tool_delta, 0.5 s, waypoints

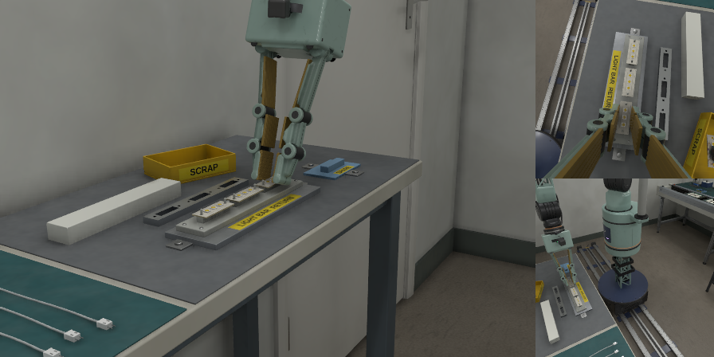R 3 260 911, -19 94 -29, -84 0 54, 21. Camera 1107, 0 29 96, 100 2 0

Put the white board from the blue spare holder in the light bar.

R500500500500500500515
